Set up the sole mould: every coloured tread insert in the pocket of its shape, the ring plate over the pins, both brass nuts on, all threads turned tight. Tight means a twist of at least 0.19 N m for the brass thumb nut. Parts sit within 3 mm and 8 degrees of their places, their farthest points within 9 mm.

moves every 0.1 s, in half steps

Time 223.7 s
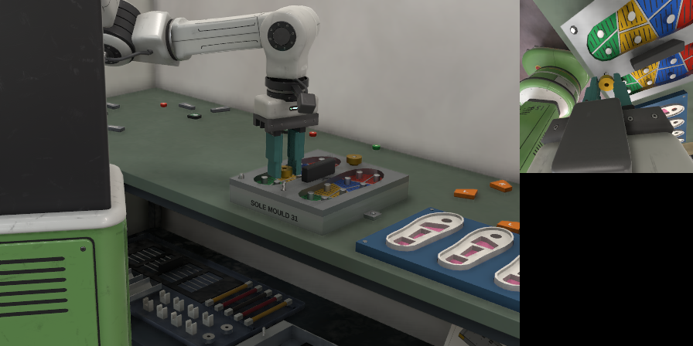C519 R513617578500600500587500548027e438565614

hold
hold
hold
R500502500
R500506502
R498508502
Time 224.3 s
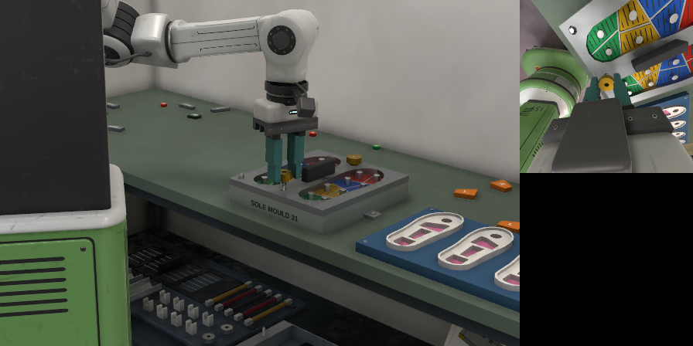C519 R512619578500600500588500548027e437566613

R498510500
R500510500
R498498500
hold
hold
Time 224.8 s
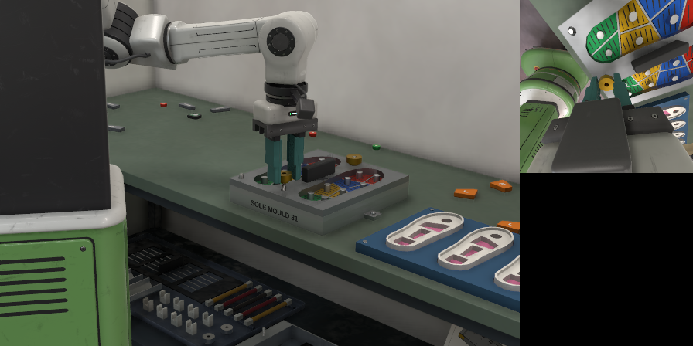C519 R512619579500600500588500548027e437566613

hold
hold
hold
hold
R498496500
hold
R498502500
R500508500
R500500500
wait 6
R500498498
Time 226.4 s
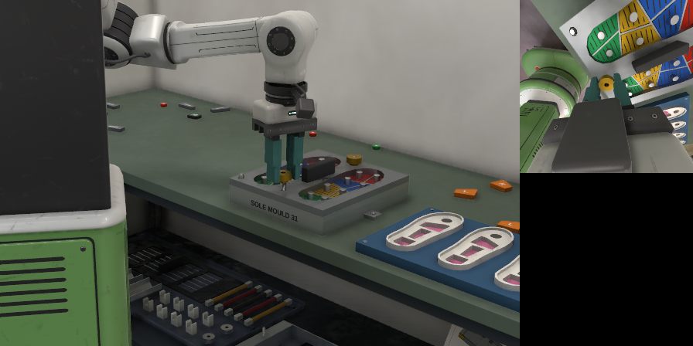C519 R512619579500600500588500548027e437566613

R502496498
R502498498
R500504500
R500508500
R500508500
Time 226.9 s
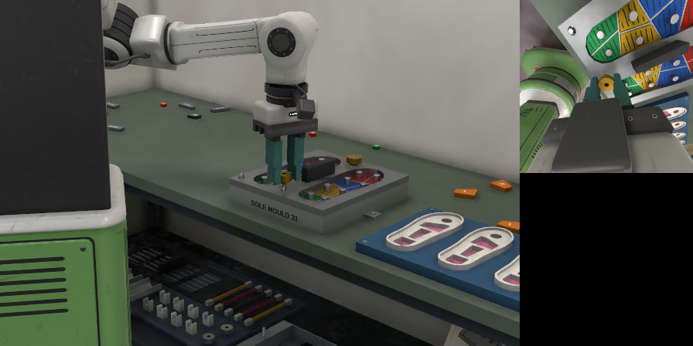C519 R512620578500600500588500548027e437566613

R498510500
R498508500
R498506500
R498506500
hold
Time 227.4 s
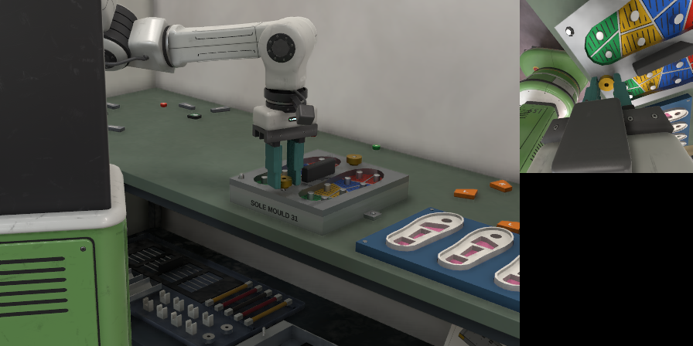C519 R513622579500600500587500548027e436567612

R498504500
R500498500500500500500
R498498500
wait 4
R498498500500534500500
R498500500500572500500
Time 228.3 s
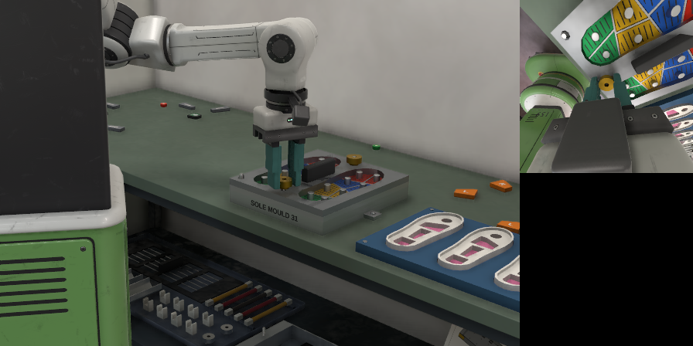C519 R513622579500600500591500541027e437566613

R498500500502598500500e527450549
R498500500502612500500
R498500500502620500500e535440548
R498500500502620500500
R498500500500620500500e539440536
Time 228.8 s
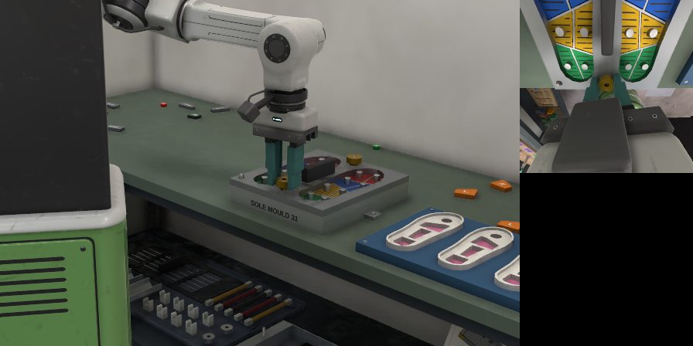C519 R513622579500600500578500438027e444553625

R498500500500620500500
R498500500502620500500e540440527
R498500500502614500500
R498498500500588500500
R498498500502558500500
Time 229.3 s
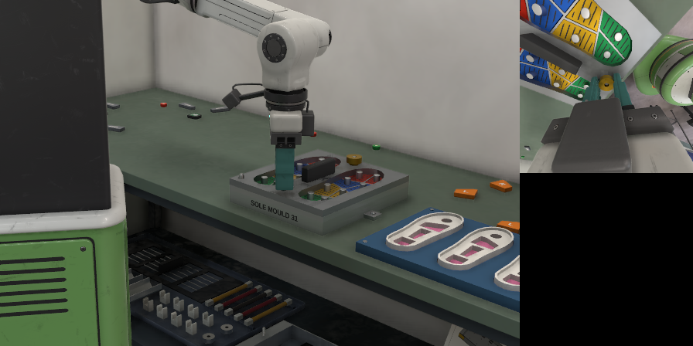C519 R513622579500600500496500400027e453539631

R498498500502542500500e519478505
R498498500500540500500
R498498500500540500500
R498498500502544500500
R498498500502570500500e526466504
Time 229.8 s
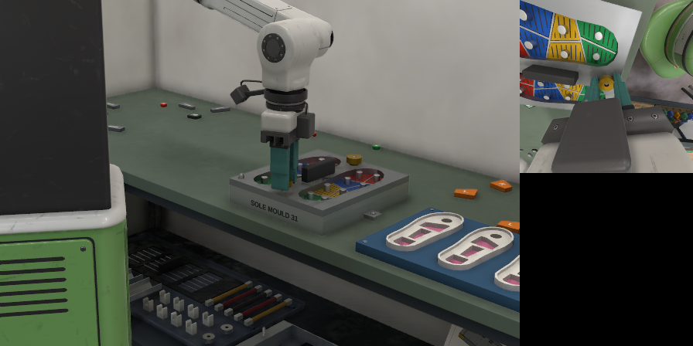C519 R513622579500600500462500407027e456534632

R498498500502600500500
R498498500502616500500e538452502
R498498500502618500500
R498498500502620500500e539454498
R498498500502620500500
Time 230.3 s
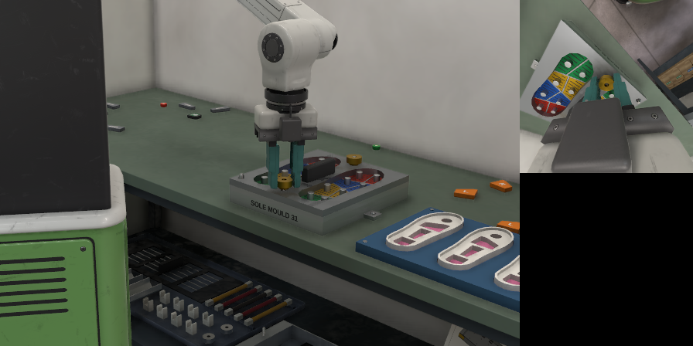C519 R513622579500600499400500493027e465523633

R498498500502618500500e535458493
R498498500502618500500
R498498500500620500500e532462491
R498498500500620500500e534458489
R498498500500620500500
